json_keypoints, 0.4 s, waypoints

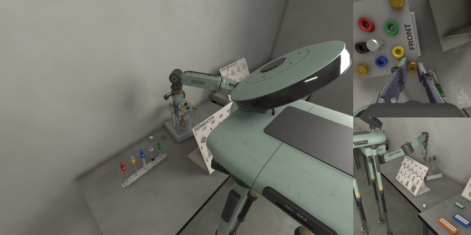R 683 -126 233, 0 0 -100, -92 39 0, 24. Base. Camera 19 437 862, 61 -50 -61, -66 -75 -4
{"arm": {"points": [682.9, -126.2, 353.2, 703.1, -135.0, 233.2, 662.6, -118.0, 233.2]}, "base": [0.0, 0.0, 0.000]}

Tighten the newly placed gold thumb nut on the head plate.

{"arm": {"points": [682.4, -126.2, 354.0, 711.8, -129.3, 234.0, 652.9, -123.6, 234.1]}, "base": [0.4, 0.3, 0.000]}
